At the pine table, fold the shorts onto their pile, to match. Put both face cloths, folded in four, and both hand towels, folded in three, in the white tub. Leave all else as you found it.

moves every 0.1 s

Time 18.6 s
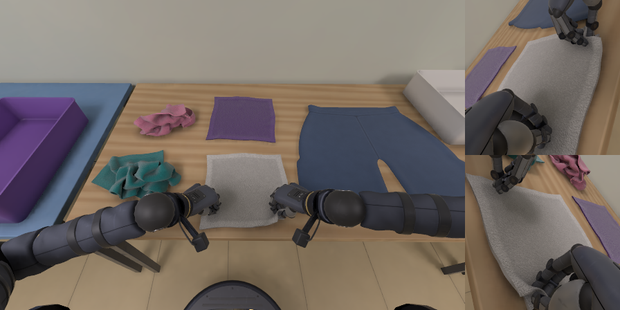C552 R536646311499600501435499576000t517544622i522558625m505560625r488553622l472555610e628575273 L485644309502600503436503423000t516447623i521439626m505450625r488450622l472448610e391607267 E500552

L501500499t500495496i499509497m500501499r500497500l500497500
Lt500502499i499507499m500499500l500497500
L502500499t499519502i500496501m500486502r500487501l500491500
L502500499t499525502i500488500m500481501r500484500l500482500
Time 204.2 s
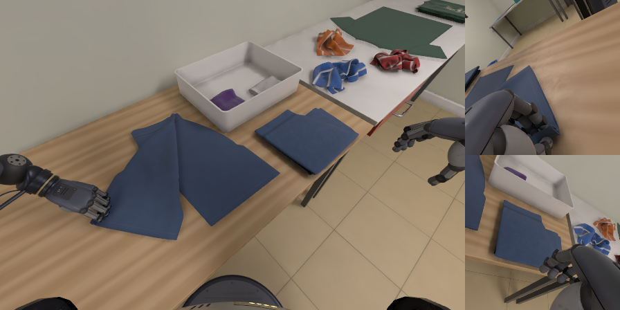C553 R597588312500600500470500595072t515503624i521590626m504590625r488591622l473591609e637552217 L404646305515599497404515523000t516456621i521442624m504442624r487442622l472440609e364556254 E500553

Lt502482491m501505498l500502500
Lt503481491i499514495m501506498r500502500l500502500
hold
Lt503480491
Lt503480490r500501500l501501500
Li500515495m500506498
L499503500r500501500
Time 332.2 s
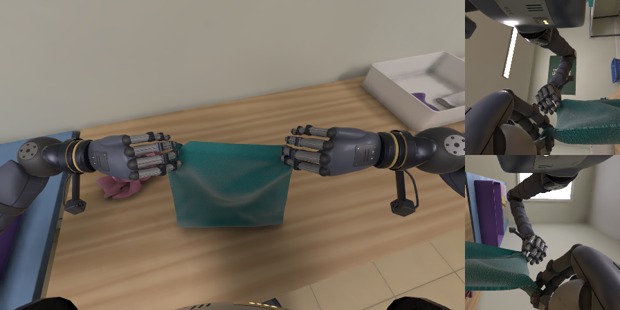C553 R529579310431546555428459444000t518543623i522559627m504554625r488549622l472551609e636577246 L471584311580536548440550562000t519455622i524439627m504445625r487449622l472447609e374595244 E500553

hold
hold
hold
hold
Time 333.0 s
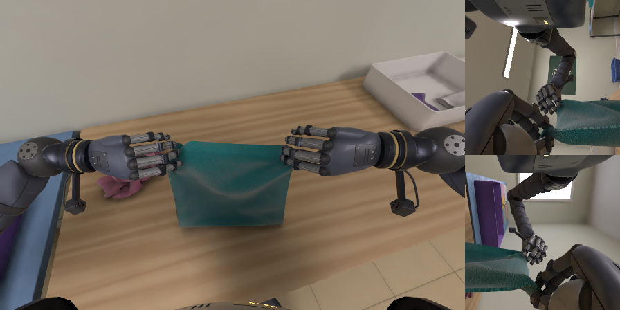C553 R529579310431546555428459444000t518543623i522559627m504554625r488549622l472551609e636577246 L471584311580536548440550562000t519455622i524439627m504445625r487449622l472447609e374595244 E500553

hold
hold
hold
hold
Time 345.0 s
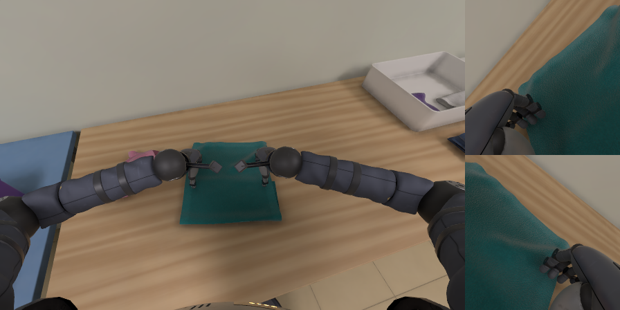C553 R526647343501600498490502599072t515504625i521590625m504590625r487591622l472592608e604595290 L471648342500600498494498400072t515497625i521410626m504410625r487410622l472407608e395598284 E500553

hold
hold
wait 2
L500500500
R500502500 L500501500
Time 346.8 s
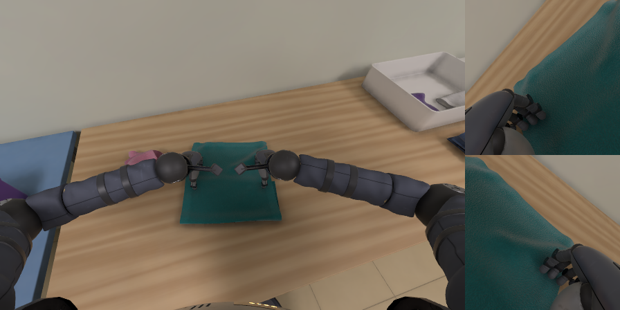C553 R526650343500600498490502599069t515505624i521588625m504589625r487586622l473587609e604596290 L471650342500600498494498400067t515494625i521413626m504412625r487414622l472413609e396599284 E500553

Rm500496500r500497500l500498500 Lt501487500m500505500r500504500l500503500
Rt501508500m500496500r500496500l500497500 Li500504500m500505500r500506500l500505500
Rm500496500r500496500l500496500 Lt500496500i500503500m500504500r500506500l500505500
Rt500503500i500499500m500498500r500499500l500499500 Lt500499500i500501500m500502500r500502500l500502500
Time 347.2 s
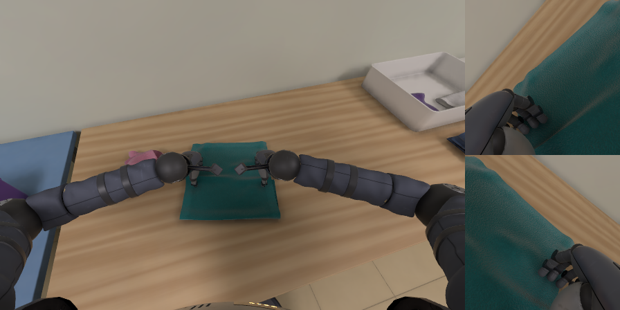C553 R526650343500600498490502599059t515511624i521583625m504585625r487581622l473583609e604596290 L471650342500600498494498400052t515485625i521420626m504418625r487421622l472419609e396599284 E500553

Rt500499500i500501500m500500501r500503500l500501500 Lt500504500i500496500m500498500r500495500l500496500
R501504501t500497500i500503500m500502501r500506500l500504500 Lt500507500i500494500m500496500r500492500l501495501
Rt500497500 Lt500507500m500495500l500494500
Rt500497500i500503500 Lt500508500i500497500m500496500
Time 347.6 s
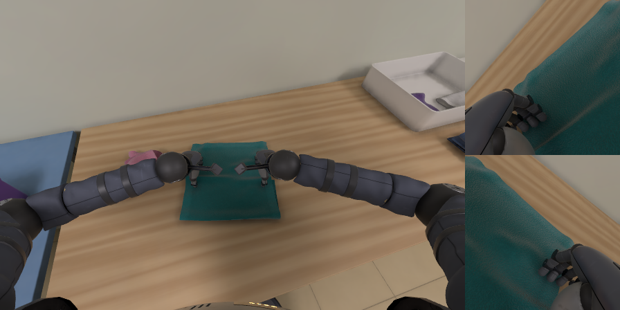C553 R526650343500600498490502599061t515509624i521585625m504585625r487586622l472586609e604596290 L471650342500600498494498400059t515488625i521415626m504415625r487414622l473413610e396599284 E500553

Rt500497500m500503500 Lt500507500l500498499
Ri500502500l500501500 Lt500506500
Rt500499500i499500500m500501500r500498500 Lt500502500r500502500l500502500
R501505500i500499500 L500503499t501495500i500502500m500501500r500505500l500505500
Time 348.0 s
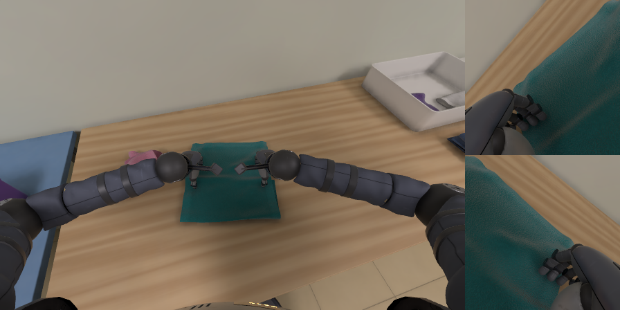C553 R526650343500600498490502599063t515509624i521586625m504586625r487587622l472587609e604596290 L471650342500600498494498400065t515493625i521414626m504413625r487414622l473412609e396599284 E500553

Rm500499500l500499500 L500504499t501487499i500505500m500503500
Ri500498500 Lt501481498i500509499m500505499
Rt500502500i500496500m500497500r500498500l500498500 Lt502479497i500510499m500507499r500502500l500502500
Rt500507500m500498500r500495500l500496500 Lt501485498i500508499m500507499r500505500l500505500
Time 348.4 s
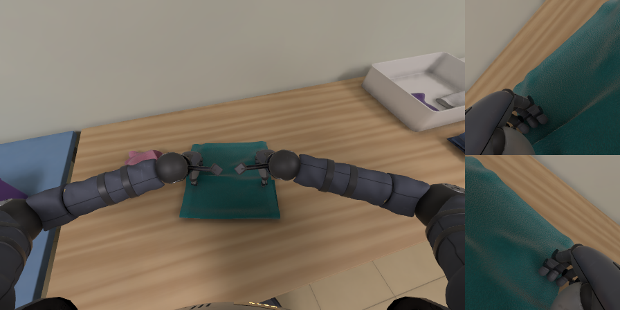C553 R526650344500600498490502599062t515508624i521585625m504585625r487585622l472586609e604596290 L471650342500600498494498400044t515478623i521422625m504418624r487419622l473417609e396600284 E500553

Rt501515499i500493500m500496500l500496500 Lt501494500i500505500m500506500r500508500l500507500
Rt501519499i500492500m500496500r500496500l500497500 Lt500500501m500505501r500508500l500507500
R501505500t501519498i500491500m500495500r500497500l500497500 Lt500502501l500505500
Ri500493499m500494499r500495500l500495500 Lt500505501i500499500m500501500r500501500l500501500
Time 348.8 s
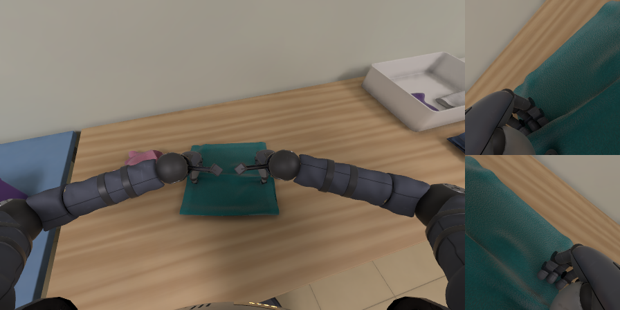C553 R526650343500600498490502599046t515520624i521578625m504582625r487580622l472582609e604596290 L471651342500600498494498400033t515473623i521427625m504424625r487427622l473425609e396600284 E500553

Rt501506499m500494500r500494500l500494500 Lt500510501i500495500m500497500r500495500l500495500
Rt500501500r500494500l500494500 Lt500513501i500493500m500495500r500492500l500493500
Rt500499501r500495500l500496500 Lt500513501r500493500l500494500
Rt500498501i500500501l500497500 Lt500512501m500496500l500496500
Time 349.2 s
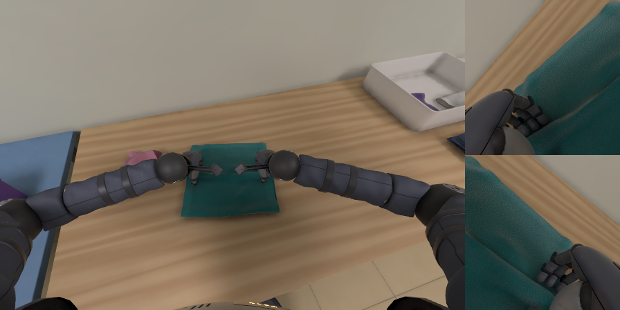C553 R526650343500600498490502599034t515526623i521574624m504576625r487572622l472574609e604596290 L471650342500600499494499400045t515481624i521421625m504421625r487421622l472419609e396600284 E500553

R501504500t500497501r500498500l500498500 Lt500511501
Rr500498500l500498500 Lt500510501m500498501
Rm500499500 Lt500503501i500501501m500502501r500502500l500502500
Rt500496501i500501500m500500501r500501500l500501500 Lt500494500i500502500m500501500r500505500l500505500
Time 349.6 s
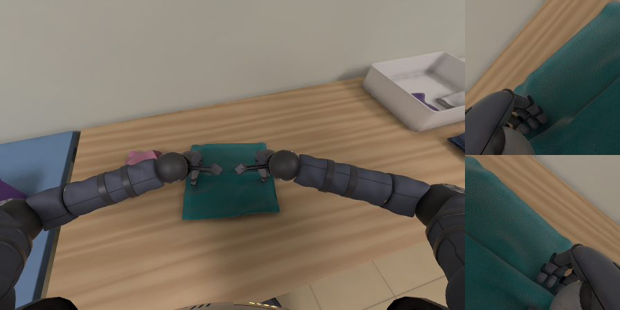C553 R526650343500600498490502599034t515525623i521573625m504575625r487569622l472572609e604596290 L471650342500600498494498400054t515488624i521420625m504419626r487420622l472418609e396599284 E500553

Rt500493501i500503500m500502501r500506500l500506500 Lt501488499i500504500m500502499
Rt500490501i500505500m500503500r500509500l500509500 L500503500t501483497i500507499m500503499
Rt500490501m500503500 Lt501485498i500505500r500502500l500502500
Rt500490501i500504500m500503500 Lt501492499m500503500r500503500l500503500
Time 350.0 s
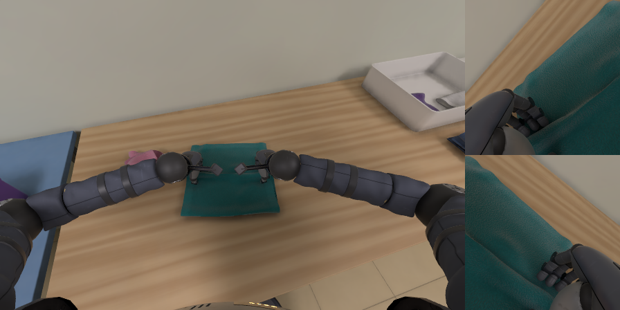C553 R526650344500600499490501599041t515521624i521577625m504577625r487577622l472580609e604596290 L471650342500600498494498400036t515474623i521426625m504422625r487424622l472422609e396599284 E500553

Rt500490501m500503500 Lt500499500r500504500l500504500
Rt499490501 Lt500501501i500501500m500502500r500504500l500504500
Rt500497500r500498500l500497500 L500503500t500502501
Rt500505500i500498500m500499500r500495500l500495500 Lt500503501i500499500r501500500l501500500
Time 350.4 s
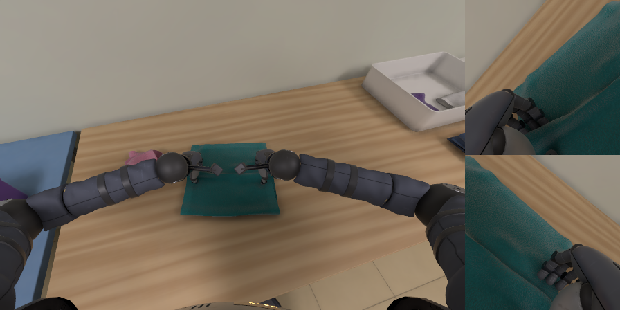C553 R526650343500600498490502599048t515516624i521579625m504579625r487578622l472580609e604596290 L471650342500600498494498400033t515473623i521427625m504424625r487429622l472427609e396600284 E500553

Rt501511499i500495500m500497500 Lt500507501i500498500r500496500l500496500
Rt501516498i500492499m500496500 Lt500509501i500497500m500500501r500494500l500494500
Rl500499500 Lt500510501
R501505501t501508499m500497500r500497500l500497500 Lt500509501
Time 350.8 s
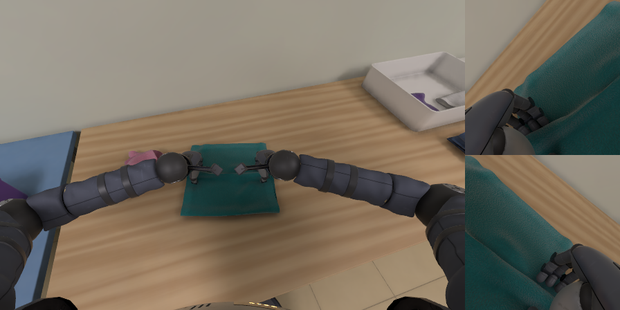C553 R526650343500600498490502599033t515527623i521573625m504576625r487574622l472576609e604596290 L471650342500600499494499400039t515477623i521425625m504424625r487424622l472422609e396600284 E500553

Rt500503500i500498500l500497500 Li500501500m500501500r500501500l500501500
Rt500499500i500500501r500499500l500499500 Lm500502500r500502500l500502500
R501505500t499493502m500498501r500501500l500501500 Lt500501501i500503500m500503500r500504500l500504500
Rt499492502i500501501m500498501 Lt501495500m500502500r500505500l500505500
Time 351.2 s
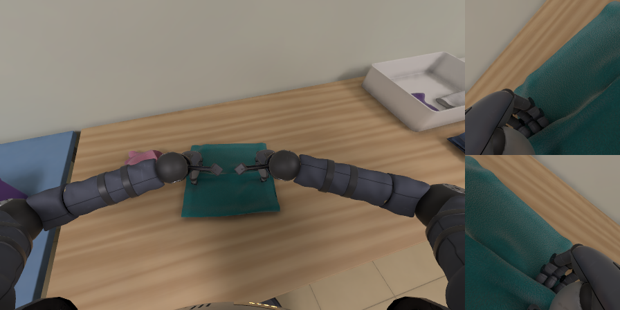C553 R526650344500600499490501599030t515527623i521571625m504574625r487572622l472574609e604596290 L471650342500600498494498400039t515480624i521427625m504426625r487426622l472424609e396600284 E500553

Rt499491502m500498501 Lt501486498i500506499m500503499r500505500l500505500
R501506499t499490501m500498500 Lt502481496i500508499m500505499r500504500l500504500
Rt500495501i500499500r500498500l500498500 Lt502482496i500508499m500505499r500503500l500503500
Rt500496501m500497500 Li500506499m500505499r500504500l500504500
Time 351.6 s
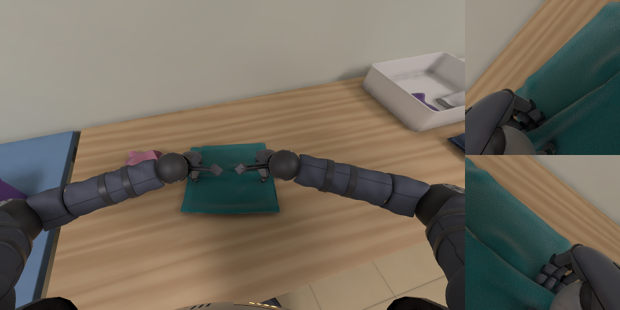C553 R526650344500600499490501599033t515524624i521571626m504572625r487571622l472573609e604596290 L471651342500600498494498400016t516464621i521434624m504431624r487431622l472429609e396600284 E500553

Rt500501500i500498499m500498499r500494500l500494500 Lt500497500i500503500r500504500l500504500
Rt501506499i500495499m500498499 Lt499503501i500500501m500502500r500504500l500504500
Rt501507499i500495499m500498499r500496500 Lt499504502
Rt501512498i500493499m500497500 Lt499506502i500499501m500500501r500501500l501500500
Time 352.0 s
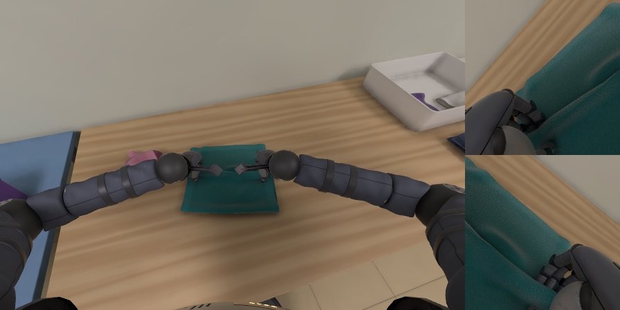C553 R526650343500600498490502599027t515527623i521568625m504570624r487566622l472568609e604596290 L471651342500600499494499400015t516464622i521435625m504433624r487436622l472434609e396600284 E500553

Rt502518495i500491498m500496499r500499500l500499500 L499503500t499509503r500497500l500497500
R501505501t502520494i500490498m500494499r500498500l500498500 Lt499504502i500501500r500502500l500502500
Rt502517494i500491498m500494499r500497500l501497500 Lt500499500i500503499m500501500
Rm500494499r500497500l501496500 L500504500t500493499i500505499m500502500r500504500l500504500
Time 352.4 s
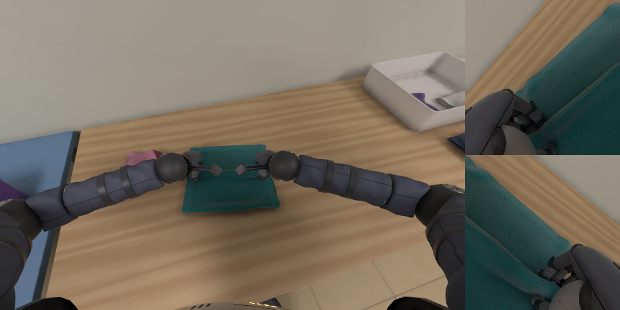C553 R526651343500600498490502599007t517540620i521560624m504564624r487564622l472566609e604596290 L471650342500600499494499400017t516466623i521436625m504433625r487437622l472435609e396600284 E500553

Rt500509497r500497500l500496500 Li500505499
R500505500t500506499i500495499m500497500r500497500l500497500 L500503500m500502499
Rt500503500i500496500r500497500l500498500 Lt500497499r500502500l500502500
Rt499501501i500497500m500499501r500497500l500498500 L499503501t500499500i500502500m500502500
Rt499500501l500498500
Rm500499500r500497499l500498500 Lt500495499i500504499m500502500
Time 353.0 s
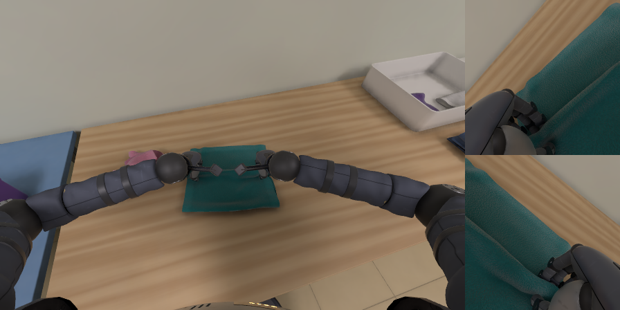C553 R526650344500600499490501599006t517540622i521560625m504562625r487560622l472561609e604596290 L471650342500600499494499400012t516464623i521438625m504435625r487440622l472438609e396600284 E500553

Rm500498500l500498500 Lt501492497i500506498m500503499r500501500l500501500
R500505500t500505498i500494498m500497499 Lt501486495i499508497m500505498
Rt500508497i499493498m500496499 Lt502484494i499510497m500505498
Rt501515494i499489496m500495498 Lt502478491i499513496m500506498
Rt502519492i499487496m501494498 Lt503478490i499514495m500506498
Rt502521491i500486495m501494498r500498500 L500504500t503478490m500506498r500501500l500501500
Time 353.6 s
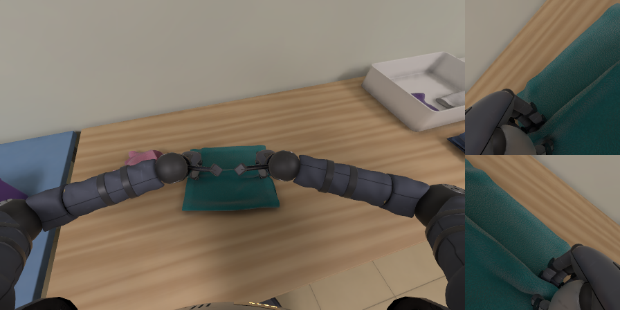C553 R526650344500600499490501599005t516541622i520559624m504560624r487558621l472559609e604596290 L471650342500600499494499400006t516459622i521439625m504438624r487441622l472439609e396600284 E500553

R501505500m501493498l500499500 Li500515495m501506498r500502500
Rt502522490i500485494r500498500 Lt503478490l500502500
Rm500493497r500498500l500498500 L499503501i500516495m500507498
Rm500492497r501498500 Lt502477489r500501500
Ri498484494 L500504500r500502500l500501500
Li498517494m501508497
Rt502522489r500498499 Lt502476489l500501500
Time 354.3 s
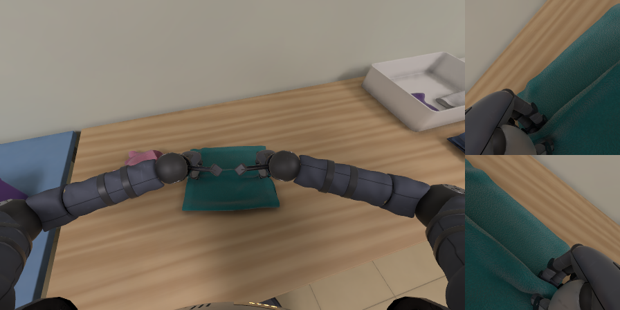C553 R526650343500600499490501599003t517541622i521559625m504559625r488556622l472557609e604596290 L471650342500600499494499400005t516459622i521440625m504439625r487444622l472442609e396600284 E500553

Rt502523489l500499500
hold
R501504500 Lr500501500l500501500
R501501500m500492497 L499500500
R501496500i500483494 L499495500
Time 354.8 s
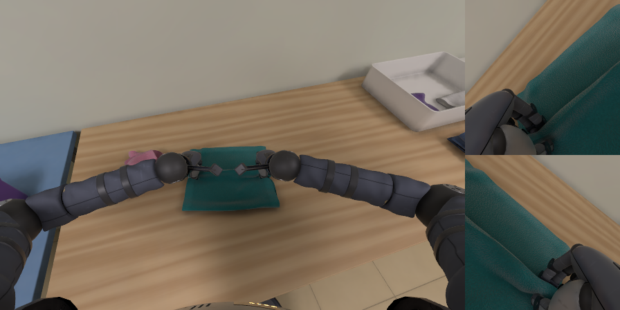C553 R526650343500600498490502599003t517542622i520560625m504559625r487555622l472556609e604596290 L471650342500600499494499400005t516459623i520439625m504439625r487444622l472443609e396600284 E500553

R500488501r500498500 L499488501t503475488
R500481500 L500481500i500518493m500508497
R500479499t502524489i498483493m500492497r500498500l500499500 L500479500
R500479499 L500479500500500501500
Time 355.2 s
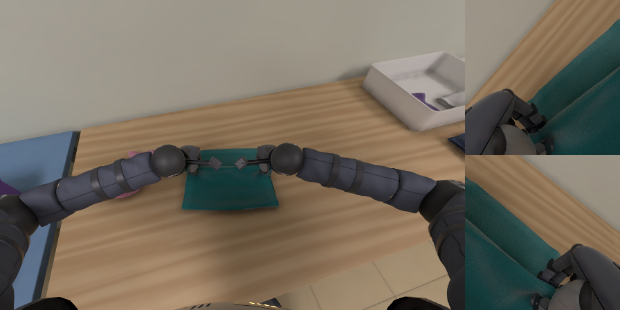C553 R526642343500600498490502599003t517541622i521559625m504558625r487554622l472555609e605594291 L471642342500600498494498400005t516459623i521440625m504440625r487444622l472443609e395597285 E500553

R500479500501500500500 L499479500r500501500
R500479500t502525488i500482493m501492497r500499500l500499500 L500479500
R500479500 L500479500
R500479500e501490506 L500480499
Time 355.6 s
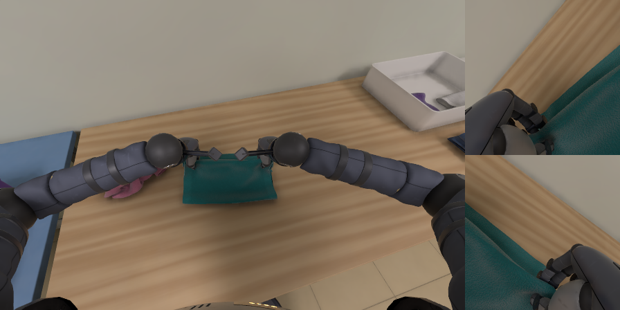C553 R526633343500600499490501599003t518541623i522559626m504558625r487553622l472554609e605591292 L471633342499600499494498400005t516459623i521440625m504440625r487445622l472443609e395595287 E500553

R500484500m501491496r500499500e501491505 L500484500501500500500
R500489500i497481493e501494503 L500489500
R500495499m500491496 L500494500
R500498499r500499500
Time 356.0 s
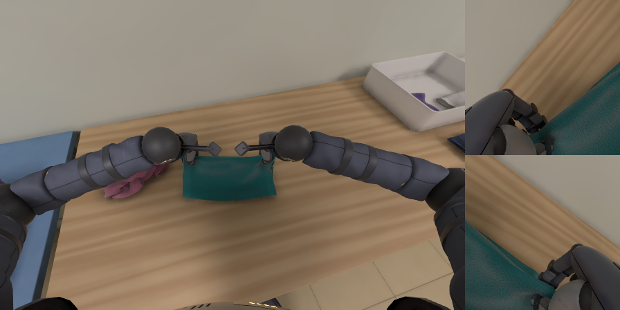C553 R526629343501600499490501599002t516541623i519559626m504557625r487552622l472554609e605588294 L471629342499600499494499400005t516459623i521440625m504440625r487445622l472443609e395593288 E500553

Rl500499500
Rt503526487
Ri501481492
hold
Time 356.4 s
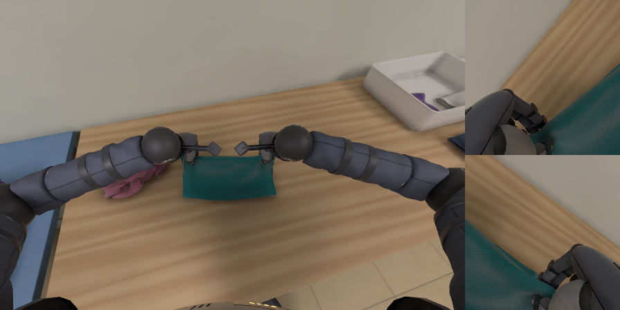C553 R526629343501600499490501599002t517541623i521559626m504557625r487552622l472553609e605588294 L471629342499600499494499400005t516459623i521440625m504440625r487445622l472443609e395593288 E500553

Rm501491496
hold
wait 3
R500493500 L500492500
R501484500501501501500 L500483500e499491506
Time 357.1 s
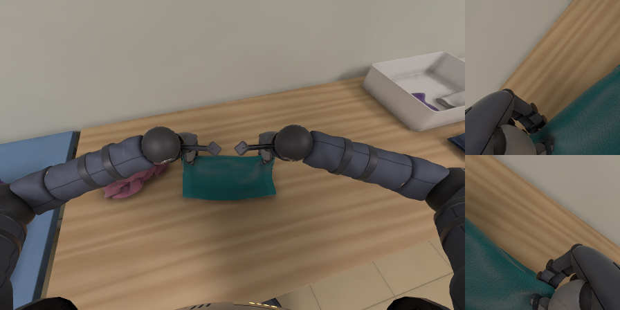C553 R526628342501600499490501599002t518541623i522558626m505558625r487552622l472553609e605588294 L471628342499600499494499400005t516459623i521440625m504440625r487445622l472443609e395593289 E500553

R501475500 L501475500e500488509
R501470500 L501470500e501488510
R501467500 L501468500e502488510
R501467500 L501468501e503487511
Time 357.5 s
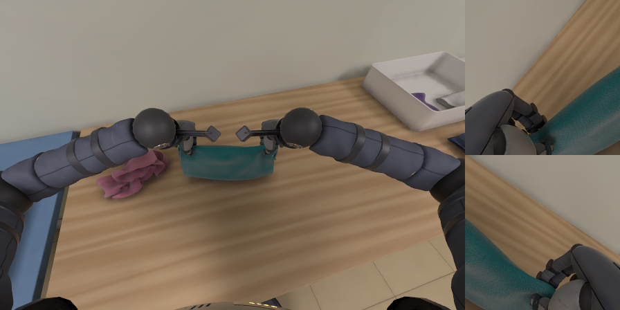C553 R526616343500600500491500600002t518541623i522558626m505558625r487552622l472553609e606583296 L471616342500600499494499400005t516459623i521440625m504440625r487445622l472443609e395587293 E500553

R501468500 L501467501
R501468500 L501467501
R501467501500501500500 L502468501
R501467501 L501468502500500499500
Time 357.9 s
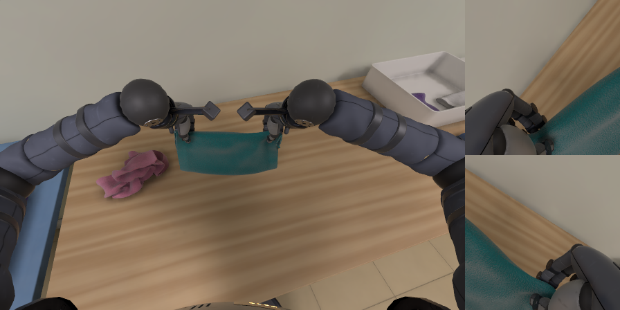C553 R527602343500600500491500600002t518541623i522558626m505558625r487552622l472553609e605577300 L472602342499600499494499400005t516459623i521440625m504440625r487445622l472443609e397581298 E500553

R501468502 L501468504
R501468503e498481507 L501468504e505481512
R502468504 L502467505e503472512
R502467505 L502468505500501501500e500469510
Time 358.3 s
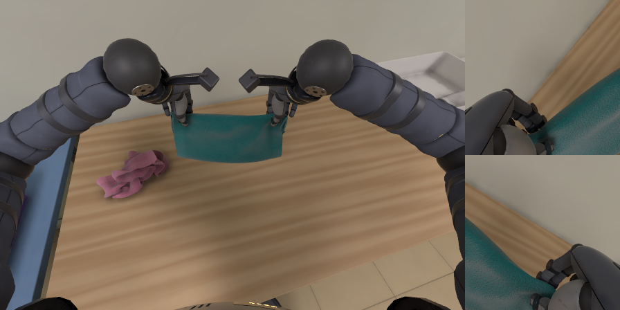C553 R527588344500600500492500600002t518541623i522558626m505558625r487552622l472553609e603569303 L472588344500600499494499400005t516459623i521440625m504440625r487445622l472443609e399573302 E500553

R502468505 L502468505e499466508
R502469505e498478505 L501469506e501469507
R501475504e501476503 L501475505e500474504
R501483504501501500500e501482501 L501483503e498480502
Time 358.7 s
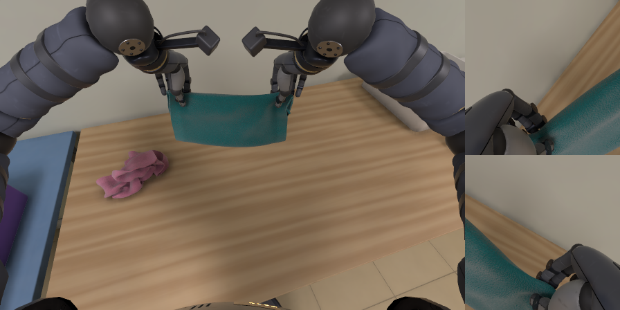C553 R528575346500600500492500600002t518541623i522558626m505558625r487552622l472553609e602560306 L473575346500600499493499400005t516459623i521440625m504440625r487445622l472443609e399560305 E500553

R501492502 L500491502e498488500
Le497495499
R500499500
hold
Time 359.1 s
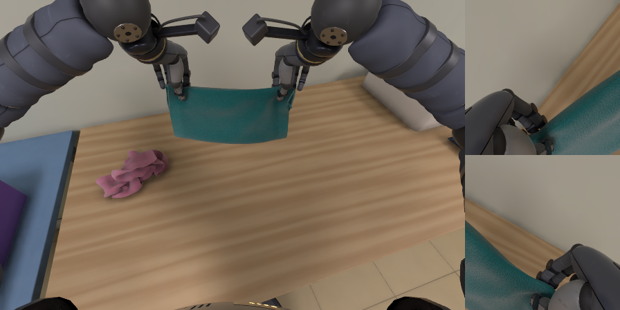C553 R528572347500600501493499600002t518541623i522558626m505558625r487552622l472553609e602557306 L473572347500600499493499400005t516459623i521440625m504440625r487445622l472443609e399555305 E500553

hold
hold
hold
hold
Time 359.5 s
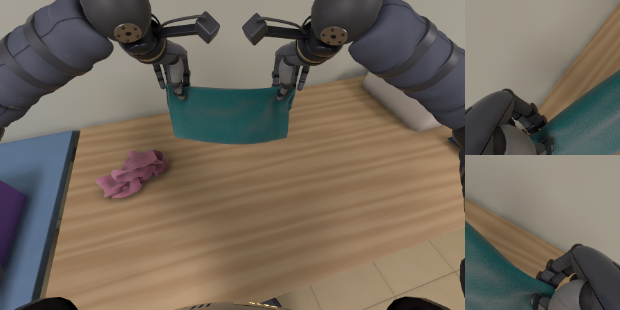C553 R528572347500600501493499600002t518541623i522558626m505558625r487552622l472553609e602557306 L473572347500600499493499400005t516459623i521440625m504440625r487445622l472443609e399555305 E500553

hold
hold
hold
hold
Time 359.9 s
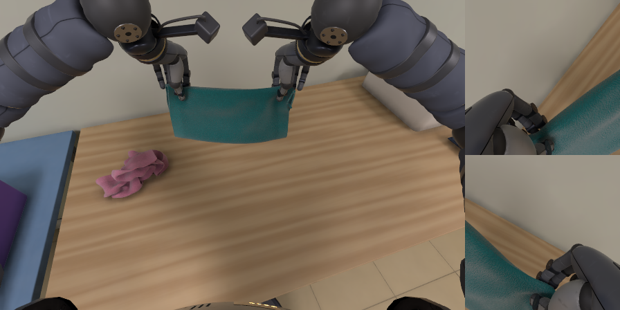C553 R528572347500600501493499600002t518541623i522558626m505558625r487552622l472553609e602557306 L473572347500600499493499400005t516459623i521440625m504440625r487445622l472443609e399555305 E500553

hold
hold
hold
B500500497
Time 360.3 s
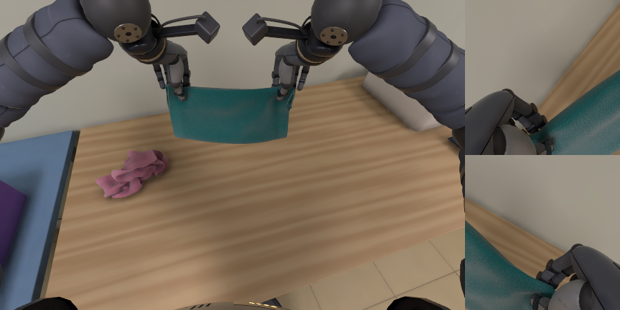C553 R528572347500600501493499600002t518541623i522558626m505558625r487552622l472553609e602558306 L473572347500600499493499400005t516459623i521440625m504440625r487445622l472443609e399555305 E500553

B500500491
B500500482
B500500474
L502500500 B500500466
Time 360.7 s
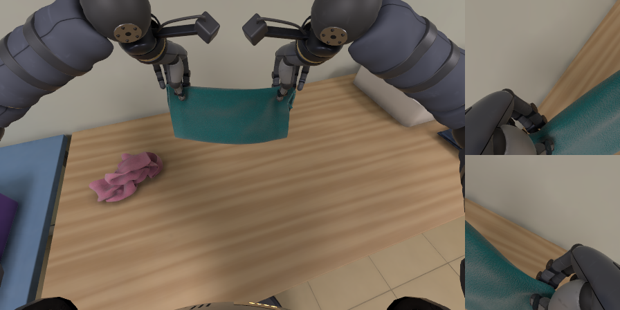C553 R528572347500600501493499600002t518541623i522558626m505558625r487552622l472553609e603557306 L473572347500600499493499400005t516459623i521440625m504440625r487445622l472443609e399555305 E500553

L502500500 B500500459
R501500499 B500500453
Ll501501500 B500500447
L501499500 B500500441
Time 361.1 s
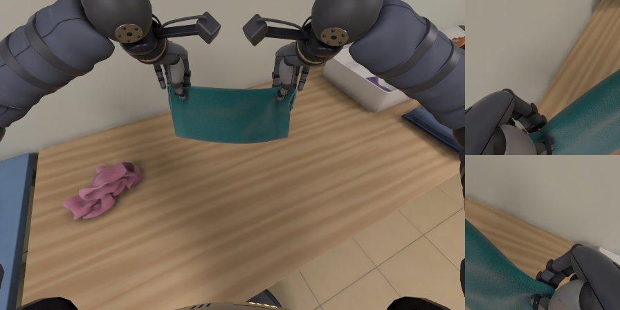C553 R528572347500600501493499600002t517541623i522558626m505558625r487552622l472553609e604558303 L473572347500600499493499400005t517459623i521439625m504440625r487445622l472443609e401556308 E500553

R501500500 B500500435
R502500500 B500500430
B500500426
L501500499 B500500423
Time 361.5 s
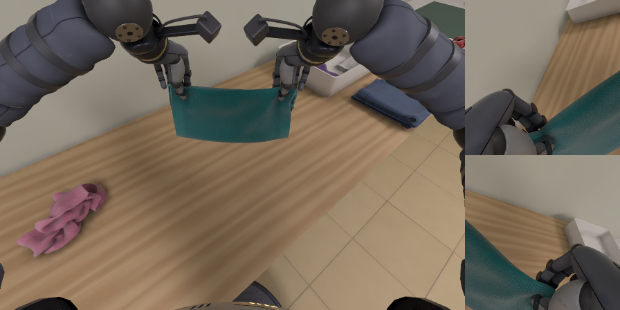C553 R529572347500600501493499600002t517541623i523558626m505558625r487552622l472553609e605558302 L474572347500600499493499400005t517459623i521439625m504440625r487445622l473444609e402555308 E500553

B500500420
R500499499 B500500418
B500500417
B500500416
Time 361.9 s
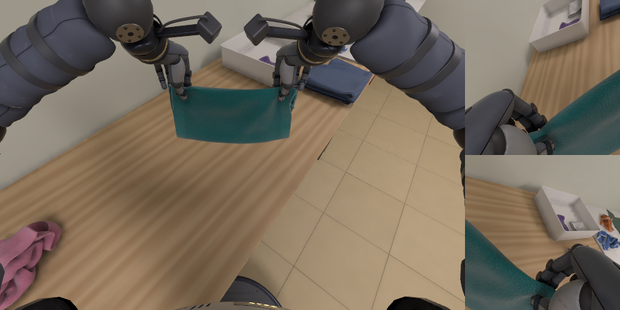C553 R529572347500600501492499600002t517541623i523558626m505558625r487552622l472553609e606558302 L474572347500600499493499400004t518459623i521439625m504440625r487445622l473444609e402555309 E500553

B500500416
B500500418
B500500420
B500500422
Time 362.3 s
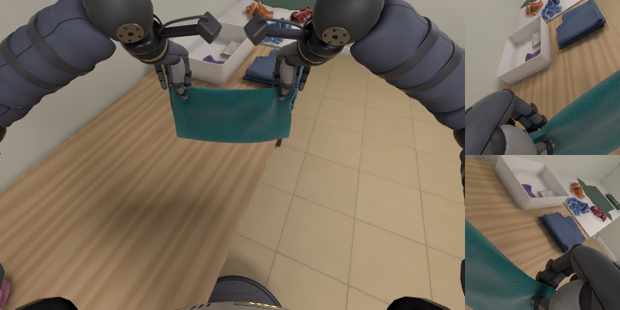C553 R529572347500600501492499600002t516541623i523558626m505558625r487552622l472553609e603558305 L474572347500600499493499400004t519459623i521439625m504441625r487445622l473444609e399555306 E500553

B500500425
B500500430
B500500434
B500500439
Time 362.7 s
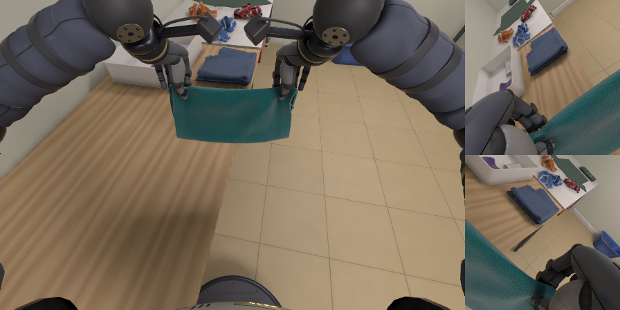C553 R529572347500600501492499600002t516541623i523558626m504558625r487552622l472553609e603558305 L474572347500600499493499400004t519459623i521439625m504441625r487445622l473444609e399555306 E500553

B500500445
B500500452
R499500500 B500500459
L498499499 B500500466
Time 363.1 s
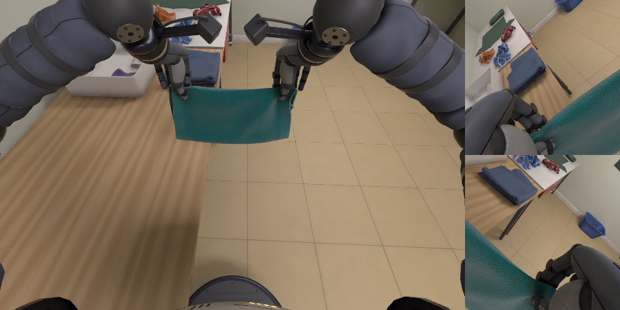C553 R529572347500600501492499600002t516541623i523558626m504558625r487552622l472553609e603558305 L474572347500600499493499400004t520458623i521439625m504441625r487445622l473444609e399555306 E500553

Li499519493 B500500473
B500500481
R498499500 L499500500m501507497 B500500489
Lt499475488r500501499
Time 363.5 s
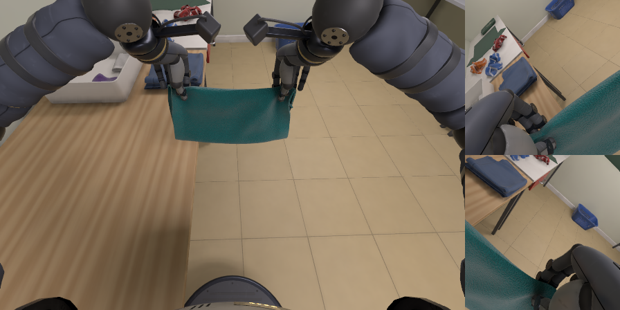C553 R528572347499600501492499600002t515541623i523558626m504558625r487552622l472553609e602558306 L473572347500600499493499400004t520458623i521439626m504442624r487445622l473444609e399555306 E500553

B503500500
Lm500507497r500501500 B507500501
B512500500
L500501502 B517500500
